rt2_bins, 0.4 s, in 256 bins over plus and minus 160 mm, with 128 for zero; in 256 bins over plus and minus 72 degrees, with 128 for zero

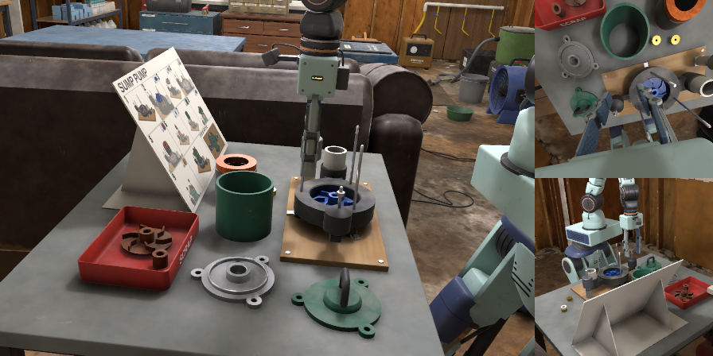R 408 -103 161, 0 -1 -100, -18 -98 1, 56. Base. Camera 572 711 481, -10 -91 -40, -99 9 5

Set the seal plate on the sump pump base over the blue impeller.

0 182 182 117 128 128 128 152 128 128 128
